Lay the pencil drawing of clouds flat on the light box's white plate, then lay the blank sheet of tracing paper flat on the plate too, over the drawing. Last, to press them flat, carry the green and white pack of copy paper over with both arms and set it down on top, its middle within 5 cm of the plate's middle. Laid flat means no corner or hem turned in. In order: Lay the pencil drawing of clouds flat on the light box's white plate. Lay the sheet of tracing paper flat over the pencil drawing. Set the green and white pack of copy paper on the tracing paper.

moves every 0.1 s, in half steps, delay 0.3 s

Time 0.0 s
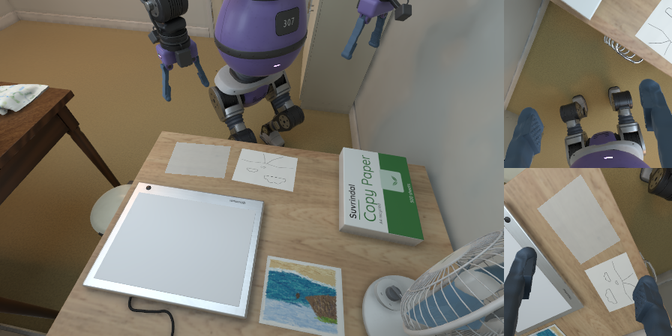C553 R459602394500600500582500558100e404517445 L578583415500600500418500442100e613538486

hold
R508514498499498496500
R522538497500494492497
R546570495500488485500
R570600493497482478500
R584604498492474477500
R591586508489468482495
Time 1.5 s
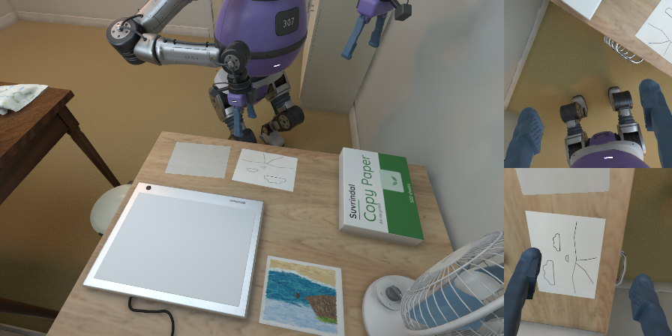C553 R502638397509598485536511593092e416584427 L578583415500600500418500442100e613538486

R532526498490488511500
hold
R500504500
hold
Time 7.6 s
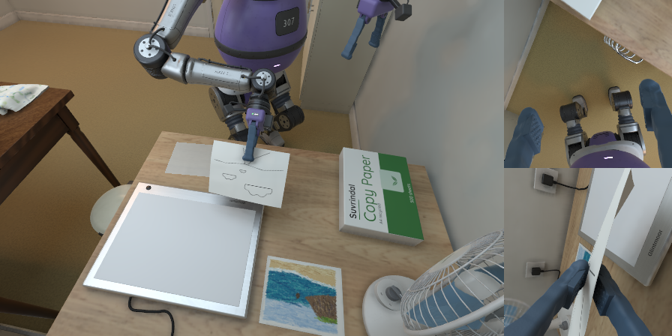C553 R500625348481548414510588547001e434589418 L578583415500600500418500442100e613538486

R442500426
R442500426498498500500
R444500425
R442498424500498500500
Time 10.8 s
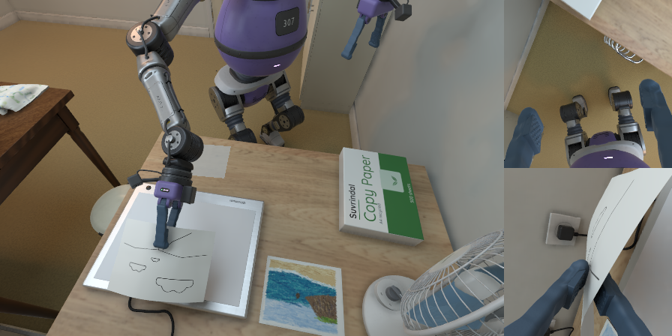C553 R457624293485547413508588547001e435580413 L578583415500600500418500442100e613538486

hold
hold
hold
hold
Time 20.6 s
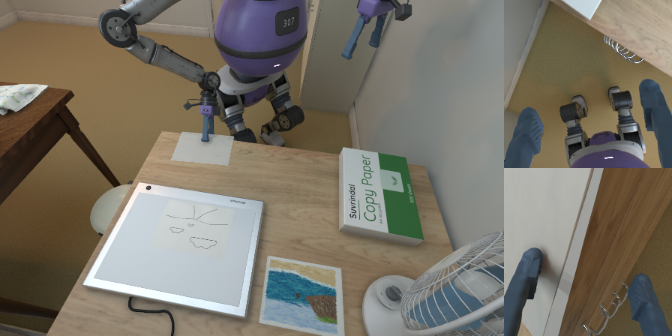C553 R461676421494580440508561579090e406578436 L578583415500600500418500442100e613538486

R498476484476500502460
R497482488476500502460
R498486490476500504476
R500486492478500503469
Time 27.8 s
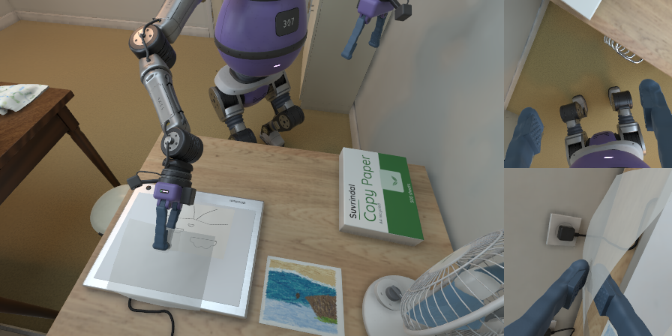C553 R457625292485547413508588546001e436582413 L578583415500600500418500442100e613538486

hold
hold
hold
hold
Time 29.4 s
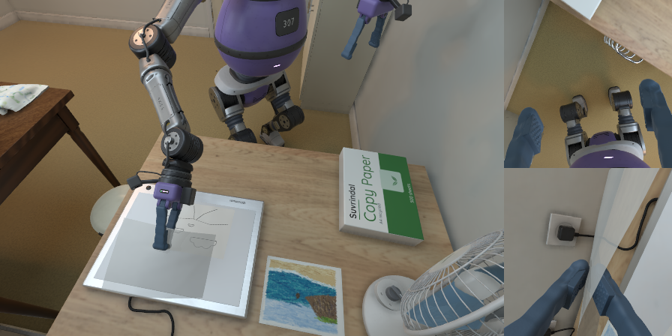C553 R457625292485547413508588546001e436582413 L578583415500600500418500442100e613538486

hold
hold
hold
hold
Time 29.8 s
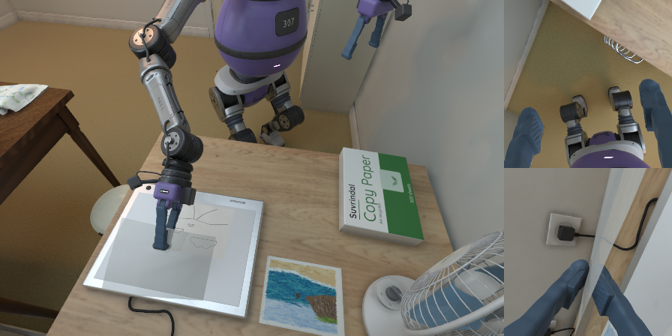C553 R457625292485547413508588546001e436582413 L578583415500600500418500442100e613538486

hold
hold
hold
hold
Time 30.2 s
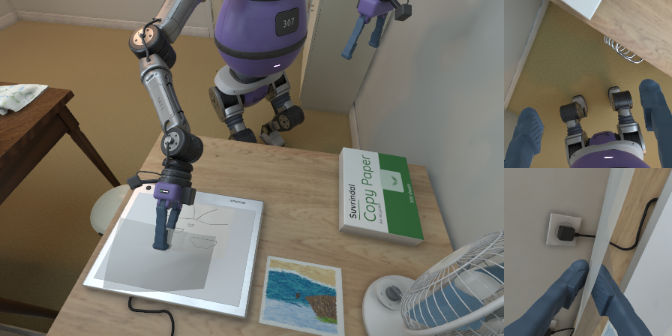C553 R457625292485547413508588546001e436582413 L578583415500600500418500442100e613538486

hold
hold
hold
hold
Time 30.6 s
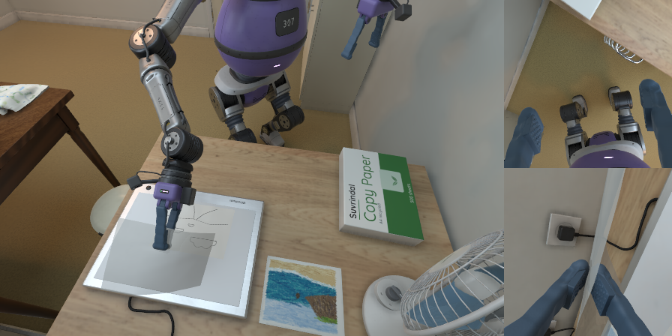C553 R457625292485547413508588546001e436582413 L578583415500600500418500442100e613538486

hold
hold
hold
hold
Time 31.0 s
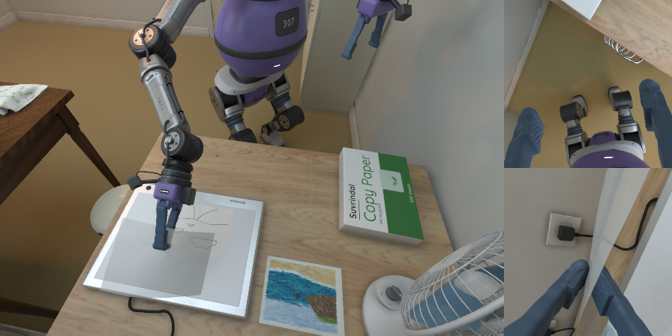C553 R457625292485547413508588546001e436582413 L578583415500600500418500442100e613538486

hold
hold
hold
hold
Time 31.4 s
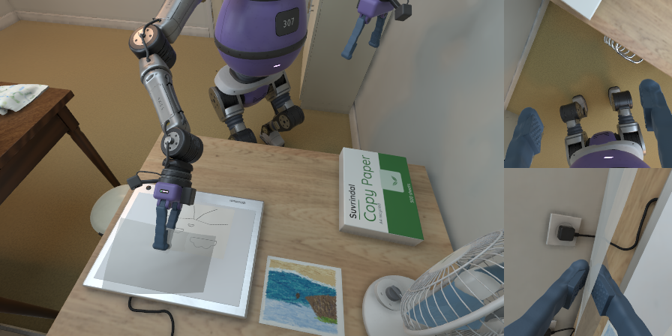C553 R457625292485547413508588546001e436582413 L578583415500600500418500442100e613538486

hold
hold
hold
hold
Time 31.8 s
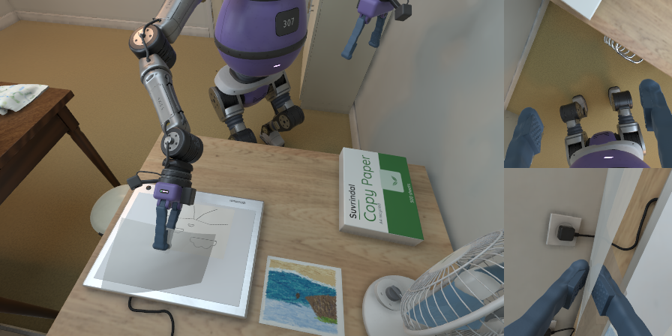C553 R457625292485547413508588546001e436582413 L578583415500600500418500442100e613538486

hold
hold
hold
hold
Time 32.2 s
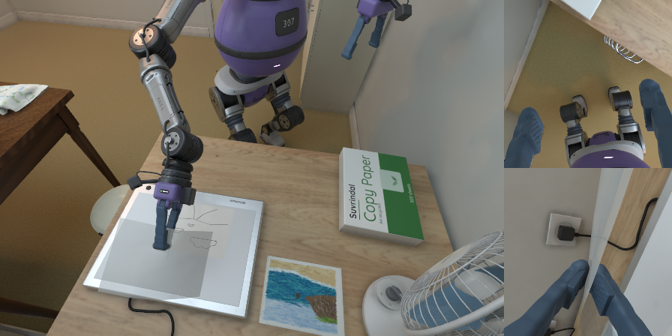C553 R457625292485547413508588546001e436582413 L578583415500600500418500442100e613538486

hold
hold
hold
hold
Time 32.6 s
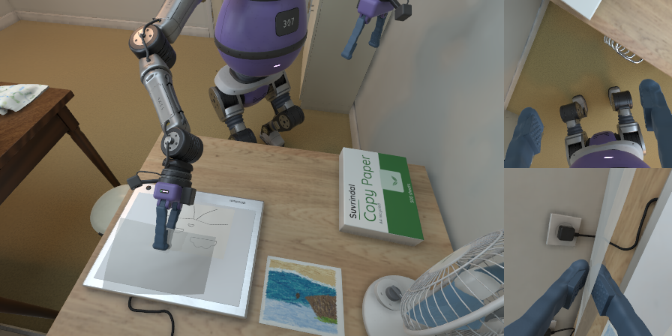C553 R457625292485547413508588546001e436582413 L578583415500600500418500442100e613538486

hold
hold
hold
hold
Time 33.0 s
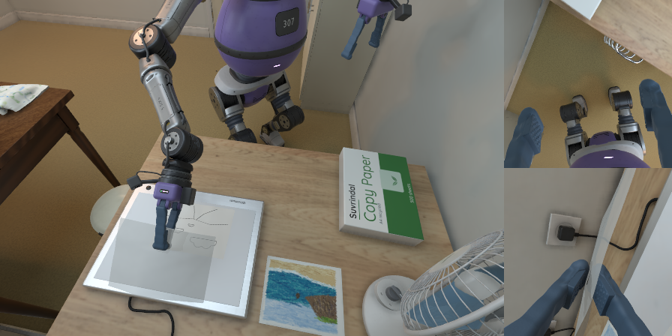C553 R457625292485547413508588546001e436582413 L578583415500600500418500442100e613538486

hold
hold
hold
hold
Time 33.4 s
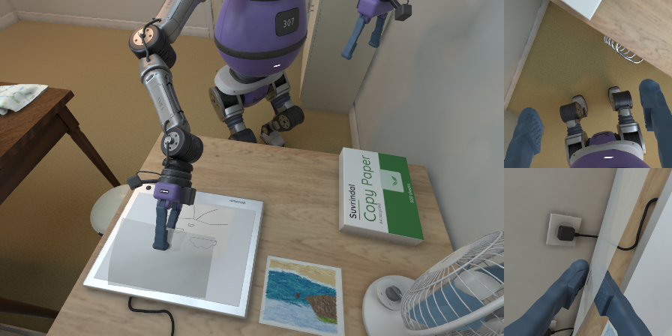C553 R457625292485547413508588546001e436582413 L578583415500600500418500442100e613538486

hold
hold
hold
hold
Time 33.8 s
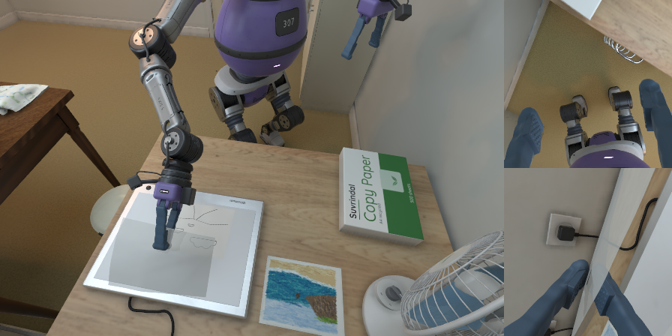C553 R457625292485547413508588546001e436582413 L578583415500600500418500442100e613538486

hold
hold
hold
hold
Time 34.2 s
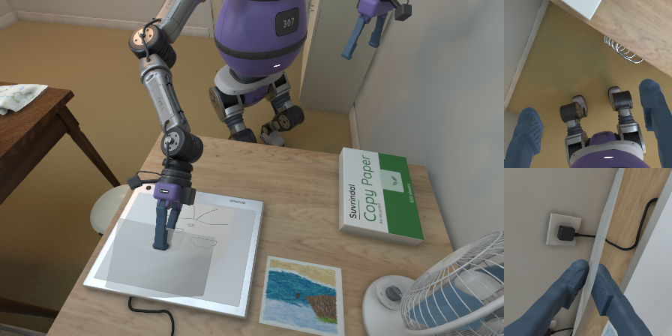C553 R457625292485547413508588546001e436582413 L578583415500600500418500442100e613538486

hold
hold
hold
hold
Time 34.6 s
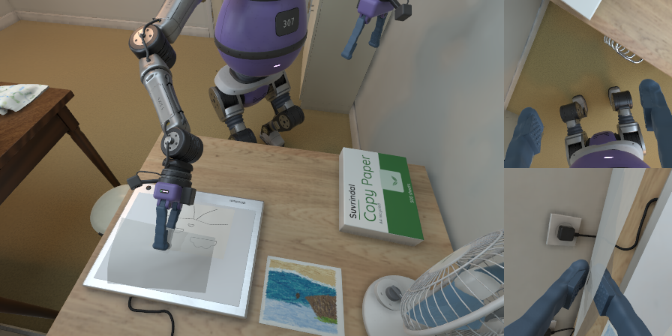C553 R457625292485547413508588546001e436582413 L578583415500600500418500442100e613538486

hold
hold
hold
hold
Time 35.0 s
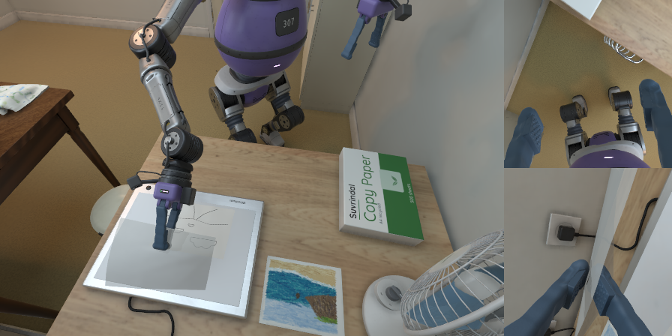C553 R457625292485547413508588546001e436582413 L578583415500600500418500442100e613538486

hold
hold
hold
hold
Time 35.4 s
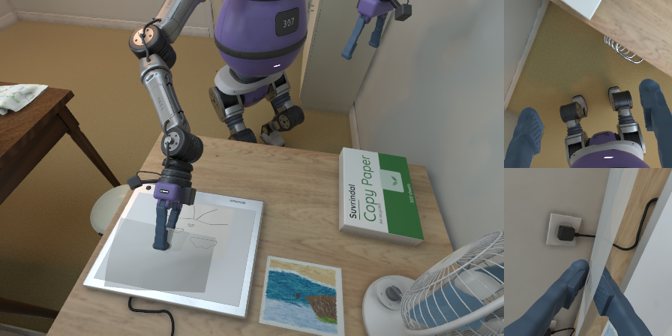C553 R457625292485547413508588546001e436582413 L578583415500600500418500442100e613538486

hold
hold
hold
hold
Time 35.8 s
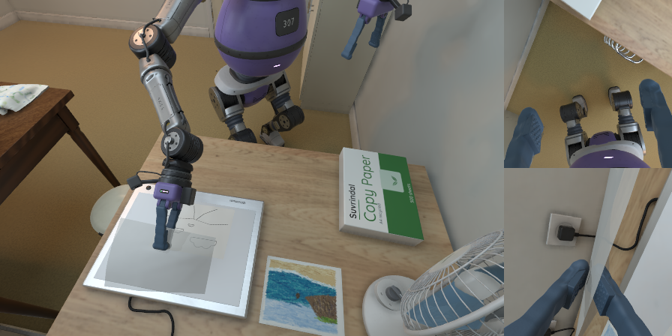C553 R457625292485547413508588546001e436582413 L578583415500600500418500442100e613538486

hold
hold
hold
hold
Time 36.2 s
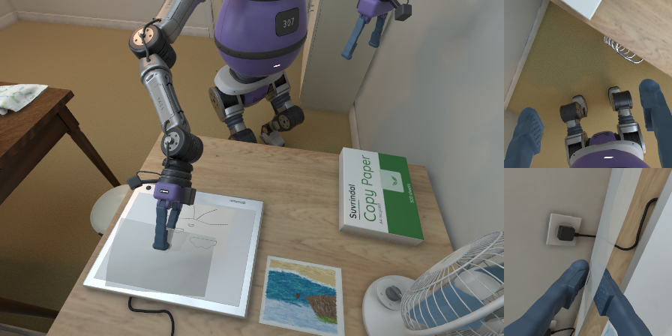C553 R457625292485547413508588546001e436582413 L578583415500600500418500442100e613538486

R501504504
R502512510
R502524518
R505532528
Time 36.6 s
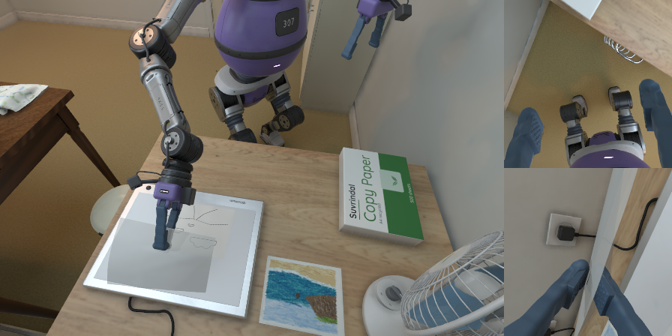C553 R457625292485547413508588546001e436582413 L578583415500600500418500442100e613538486

R505538536
R506540540
R507540544
R510540547
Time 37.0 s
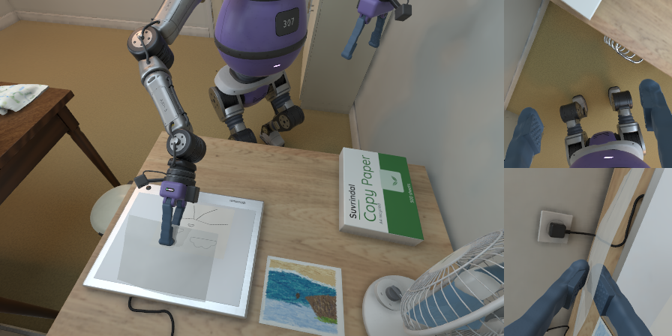C553 R458630297485547413508588546001e434584415 L578583415500600500418500442100e613538486

R508540548
R508540548
R508542548
R509544545
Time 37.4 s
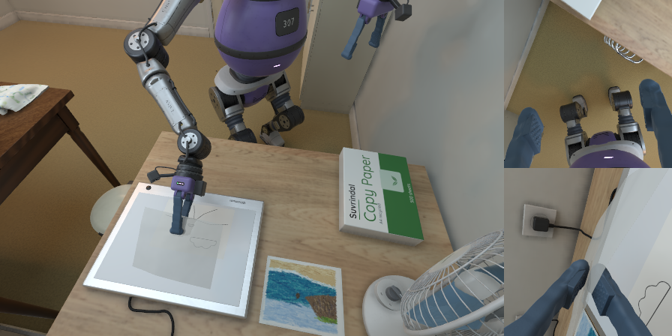C553 R460639307485547413508588546001e429587419 L578583415500600500418500442100e613538486

R507542544502500500500
R507542546504500499500
R507538544508500500500
R508534539510500500500
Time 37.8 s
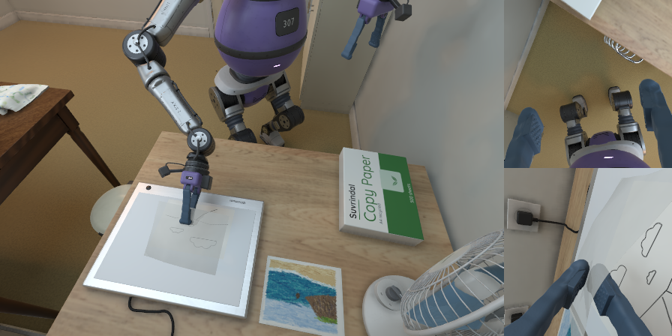C553 R461648317485547413508588546001e426590423 L578583415500600500418500442100e613538486

R505526530508500498500
R502516518504500499521
R499502502
R498488490502500500533
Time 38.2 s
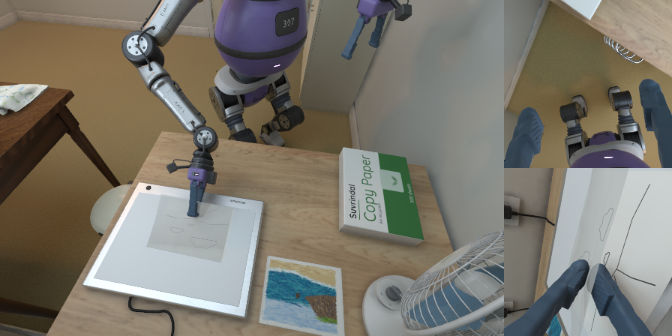C553 R463656326486552416509586551001e423592426 L578583415500600500418500442100e613538486

R497484486508500500500 L502504501495502503500
R498488492516500498513e499476486 L506510500485502508500
R501494506520500497500e495474489 L513520503473504515500
R505496521520500497507 L517528504462508522496
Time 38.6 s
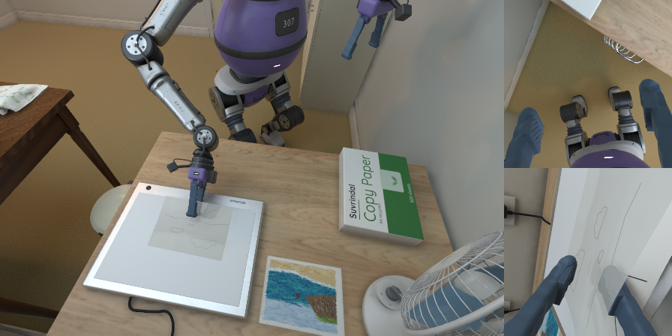C553 R463656326486554417509584553034e423591426 L578583415500600500418499443100e613538486

R506492542524500496500 L522536507452510531500
R505484554525500494507 L524540506443510537494
R501466562516500496500 L524542504441510535500
R492452560504500499507 L521540503442508531500e563588604
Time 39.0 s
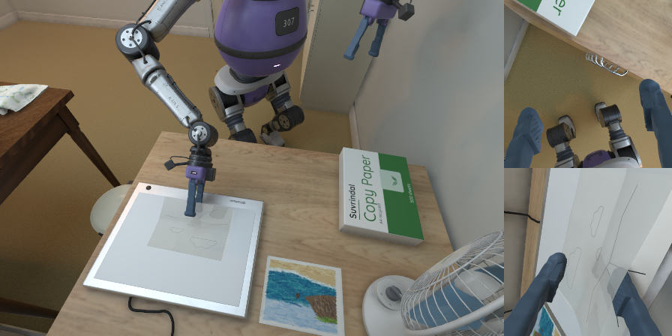C553 R463655329487565426511576565045e422586424 L581588415486596477417476449100e626543494

R471448534496500501500 L519538501443504527500e542584595
R449446500490502502507 L518536498446500524496
R427448465486504503500 L517536494450494521500
R411452442484504504506 L516536492453490520500
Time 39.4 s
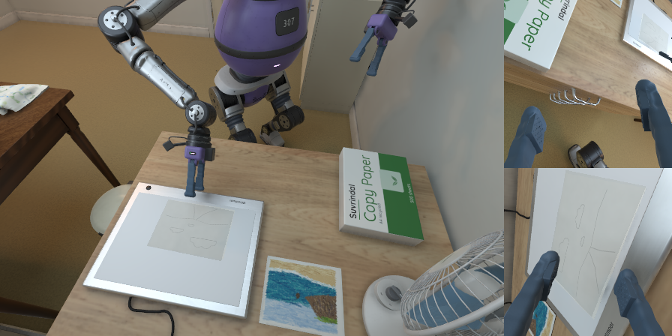C553 R462647341489572431512570571059e413577426 L586597416462571441426439474094e645563516

R402454432484504504500 L515536492460486520500
R402454430484504504507 L515536492464480521496
R405454433484504504500 L511538493471474526500
R407454435484504504507 L511540495477468531500
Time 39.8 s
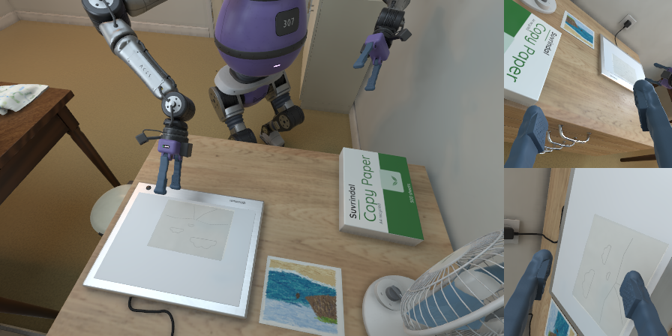C553 R446636333485564425512577563073e407566429 L590605415457539418437422496090e647580532

R407456435483504504500 L516544496483460537500
R407456435483504504507 L520548497488454542500e331642542
R407456435484504502500 L520548499494450543500
R407454435484504502500 L521546503499448544500
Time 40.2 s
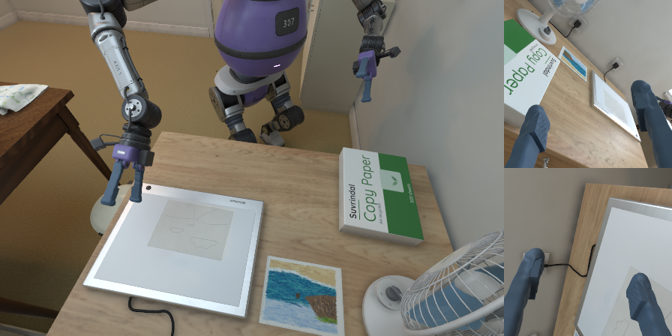C553 R425625318481554418512584553087e406562430 L593613414470513405455411502086e635606542

R437472456488504503500 L516536504500462531500e349546505
R477490483 L507518502e451512502
Le510498500
L500498498e525494500
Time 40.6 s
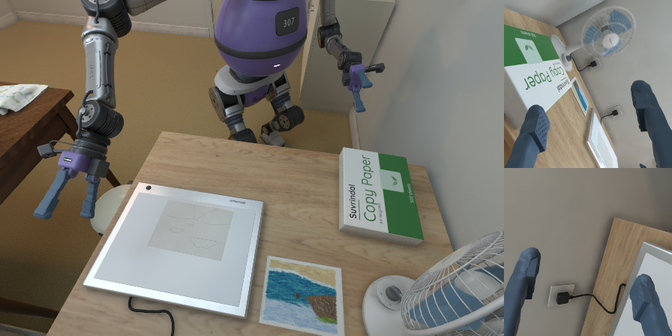C553 R404616304477544413511590543094e408565428 L597623415502505400485401495086e595631549

Le529494499
Le531494499
R484492487498500500505 L502504500501492506500e489502499
R454476466492502502500 L506514500500478516500
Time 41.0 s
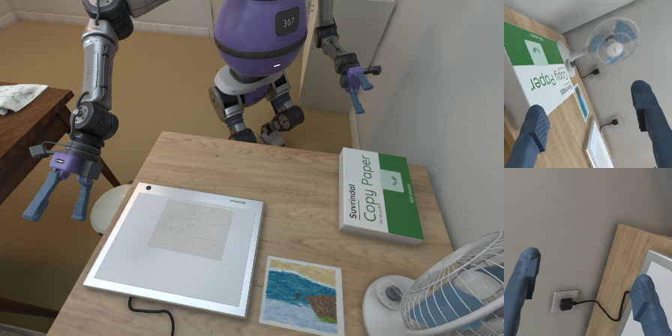C553 R403615303477543413511590542094e409566427 L597624415506504400488401495086e592632549

R450478465492502502500 L505520503500476518500e404514495
R473490484 L503514503e460506498
R495494497498500500500 L502504501500496502500e508500500
R500498500 Le525498502
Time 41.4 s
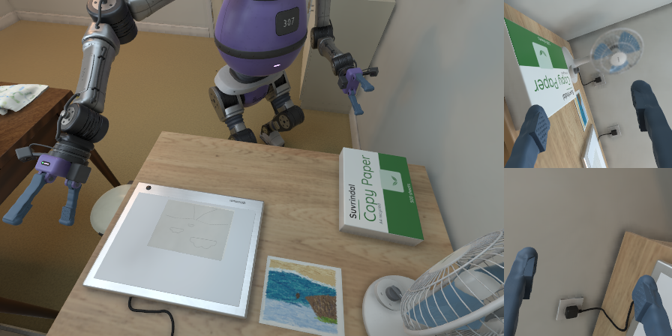C553 R398612299476540412511592539099e411568425 L598626415515506401496400494086e587633549

R495500497 L500502500500498502500e516498500
R487494489498500500500 L502504500499494504500e487500497
R483490488496500501500 L504506501500492506500
R490496492 L502506500501494504500
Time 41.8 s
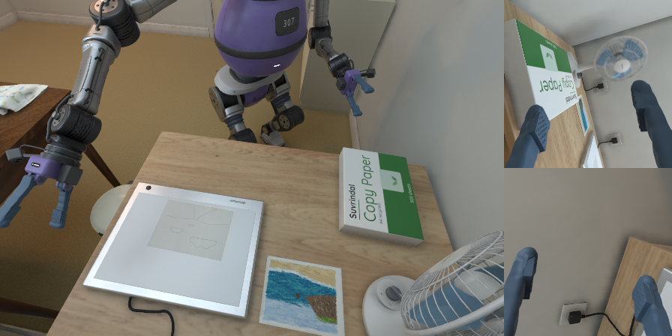C553 R396612298476539411510592538099e413569424 L598627415519506402498400493086e585633549

hold
hold
hold
R500502500 L498502500
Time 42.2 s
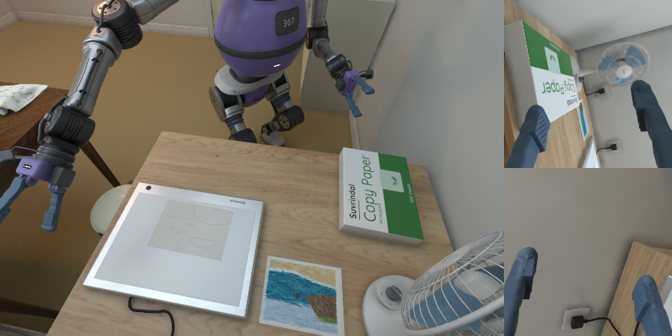C553 R393610296476537411510593536099e415570423 L599628415523507403502400493086e582633548

R500510500e500508500 L498510500e500512500
R500524500e500522500 L500524500e502526500
R500536500e500536500 L502536500e502538500
R500546500e502544500 L500546500e496542501
R500554500e504548499 L500552500e492542502
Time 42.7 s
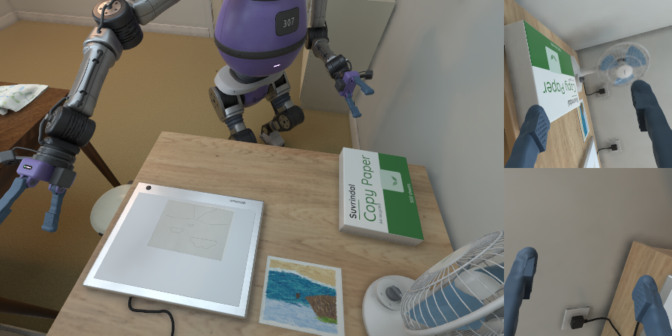C553 R393611296475537411510593536099e415571422 L599629415523507403502400493086e581634548

R498548500e504544499 L500546500e496540501
R500542500e500540500 L500540500e498540500
R500538500e500540500 L500540500e500540500
R500540500e500540500 L500540500e500540500
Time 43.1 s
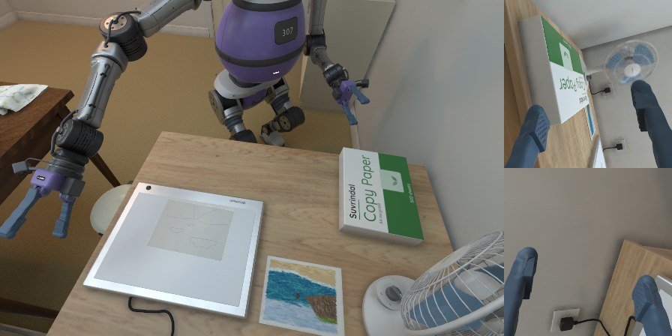C553 R393621296475537411510593536099e416580422 L599639415523507403502400493086e580643548

R500540500e500538500 L500538500e502540500
R500538500e498538500 L500538500e502540500
R500538500e498540500 L500538500e502540500
R500540500e500540500 L500540500e500540500
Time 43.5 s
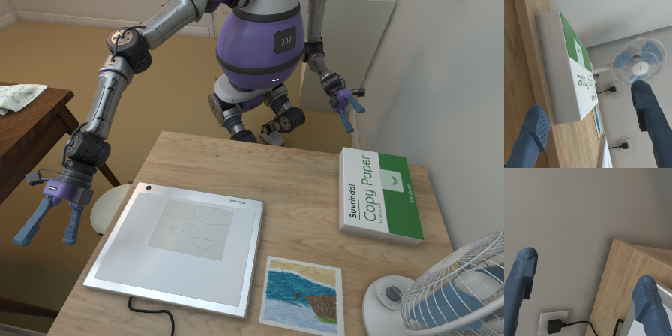C553 R393630296475537411510593536099e416589422 L599648415523507403502400493086e580652548

R502540500e500540500 L500540500e500540500
R500534500e498538500 L500536500e502540500
R500526500e494532501 L500524500e508538500
L500510500e508522500
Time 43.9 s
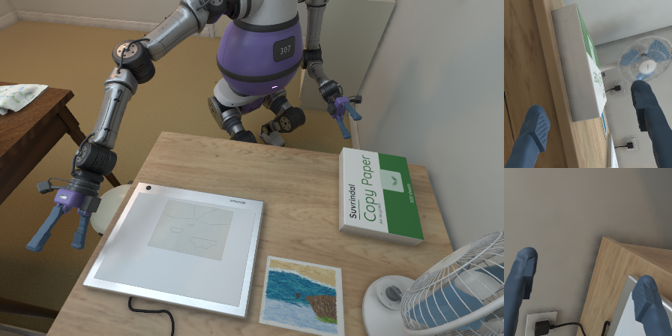C553 R393639296475537411510593536099e416598422 L599657415523507403502400493086e580661548

R500502500 L500502500e504506499
Le498498500
hold
hold
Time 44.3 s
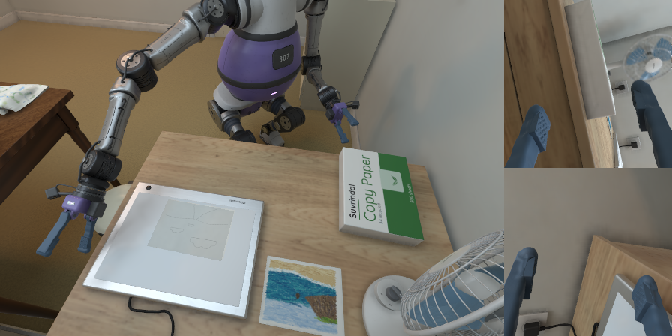C553 R393645296475537411510593536099e415604422 L599662415523507403502400493086e581668548

R499520494
R499540486
R503546489
R506538499500502500500
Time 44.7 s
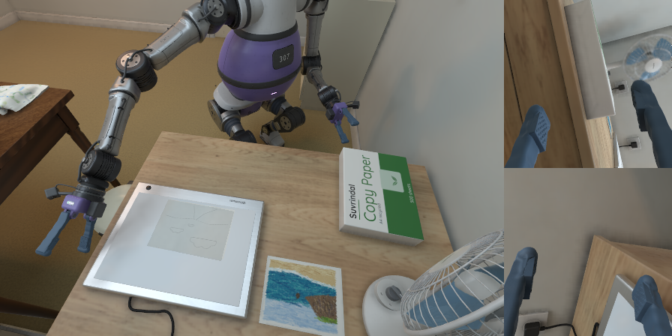C553 R393645296475537411510593536099e415604422 L599662415523507403502400493086e581668548

R512528507502502500500
R518514514502502500500
R518500524504506499500
R520496530504506499500
